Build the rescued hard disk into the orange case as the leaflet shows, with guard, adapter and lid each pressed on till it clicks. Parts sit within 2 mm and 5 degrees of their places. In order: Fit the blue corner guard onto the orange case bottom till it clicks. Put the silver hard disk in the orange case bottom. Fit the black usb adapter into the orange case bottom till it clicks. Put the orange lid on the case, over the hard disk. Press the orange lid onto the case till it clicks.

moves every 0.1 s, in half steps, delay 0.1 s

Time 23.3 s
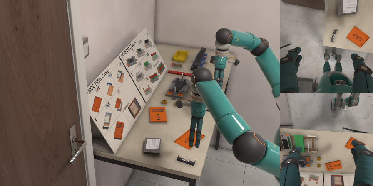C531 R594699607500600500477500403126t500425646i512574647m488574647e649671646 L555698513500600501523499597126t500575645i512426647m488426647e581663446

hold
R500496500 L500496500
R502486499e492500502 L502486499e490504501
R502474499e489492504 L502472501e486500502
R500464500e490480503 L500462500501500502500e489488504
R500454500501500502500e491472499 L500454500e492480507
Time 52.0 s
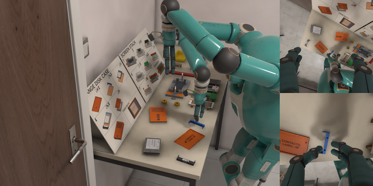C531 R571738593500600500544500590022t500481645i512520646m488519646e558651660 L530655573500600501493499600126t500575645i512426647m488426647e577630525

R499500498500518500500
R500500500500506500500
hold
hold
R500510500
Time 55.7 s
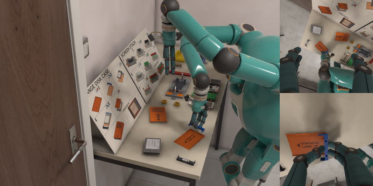C531 R567739576500600500566500575004t500489645i512510646m488510646e561655645 L530655573500600501493499600126t500575645i512426647m488426647e577630525

hold
hold
hold
R499504498502500501500
R499508498507498502500
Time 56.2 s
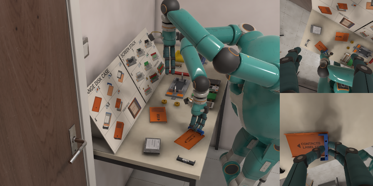C531 R567741574500600500567500575004t500489645i512510646m488510646e561657644 L530655573500600501493499600126t500575645i512426647m488426647e577630525

R501510498507498502500
R499508498507498502500
R499508498504498501500
R500510500
R502508499
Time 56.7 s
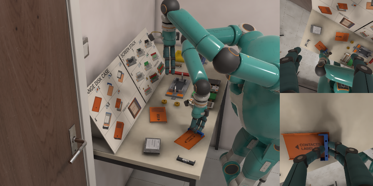C531 R567743574499600505565497576004t500489645i512510646m488510646e562658640 L530655573500600501493499600126t500575645i512426647m488426647e577630525

hold
R500504500497500497500
R498504501494500494500
hold
hold
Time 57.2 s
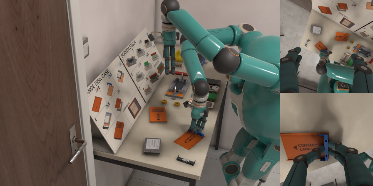C531 R567744574502600503565497576004t500489645i512511646m488510646e562659641 L530655573500600501493499600126t500575645i512426647m488426647e577630525

hold
R500502500t500508497i500494498m500493498
Rt500503499i500498499m500498499
Rt500499500i500501500m500501500
Rt500498500i500502500m500502500
R500500500t500497500i500503500m500503500
R500496500t500497500i500503500m500503500
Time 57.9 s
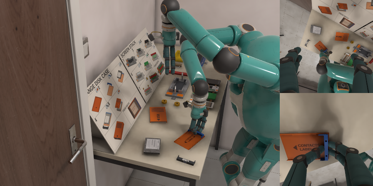C531 R567744574502600503565497576008t500487645i512512646m488511646e561660642 L530655573500600501493499600126t500575645i512426647m488426647e577630525

R500486500
R499478498t500498500i500502500m500503500
R493480490498502501500i500502500
R484486482494506502500t500499500
R486498483m500501500
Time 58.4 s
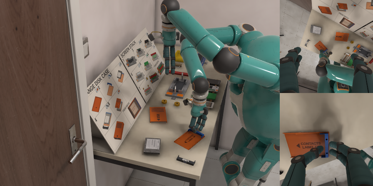C531 R566741573501600502566497575015t500483645i512515646m488515646e562658642 L530655573500600501493499600126t500575645i512426647m488426647e577630525

R491508490499502502500t500499500
R497516497
R498518499
R500520500
R500524500i500501501m500501501
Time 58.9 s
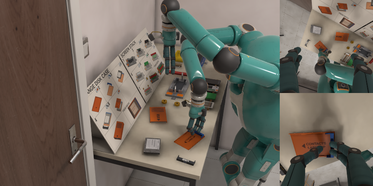C531 R564742571500600500567500574016t500483645i512516646m488515646e562659640 L530655573500600501493499600126t500575645i512426647m488426647e577630525

Ri500502502m500502502
R498522499m500503503
Ri500503503
Ri500503503m500504503
R498520499i500503503m500504503 L497500497500502500500t500496500i500504500m500504500
